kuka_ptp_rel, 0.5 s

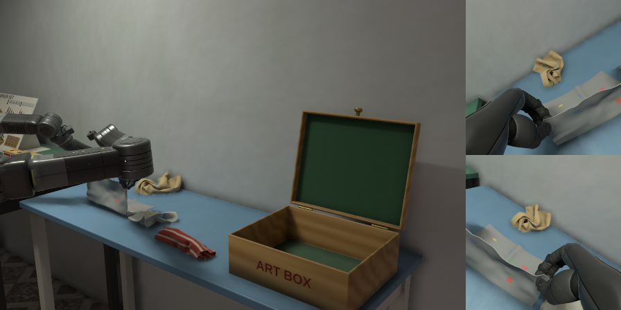R joints 105 36 -93 105 63 -65 76, 565 -64 108, -3 21 -98, 100 7 -1, 0, tips 17 45 122, 23 56 125, 6 52 123, -10 43 56, -22 42 51. L joints 107 50 -95 107 68 -59 65, 567 153 111, -2 -21 -98, -100 7 1, 0, tips 17 -45 122, 24 -57 126, 6 -50 122, -10 -43 56, -22 -42 51. Torso joints 174. Base. Camera -424 -1361 615, 75 62 -25, 64 -77 -1

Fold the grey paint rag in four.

R: PTP_REL {A1 -0.48, A2 -3.23, A3 -0.40, A4 -9.62, A5 6.52, A6 1.91, A7 -7.26}
L: PTP_REL {A1 -0.92, A2 -4.91, A3 0.43, A4 -10.69, A5 6.72, A6 -0.40, A7 -7.64}
